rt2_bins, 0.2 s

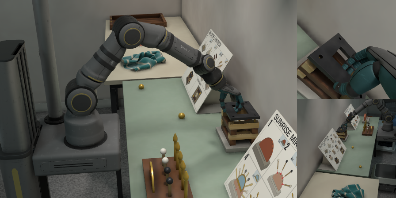R 593 114 138, 1 -2 -100, 100 1 1, 28, tips 13 19 104, 18 59 105, 3 60 105. Base. Camera 205 -1264 836, 5 91 -42, 100 -7 -3

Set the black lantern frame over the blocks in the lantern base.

0 128 128 126 128 128 128 214 128 128 128 128 128 128 128 128 128 128 128 128
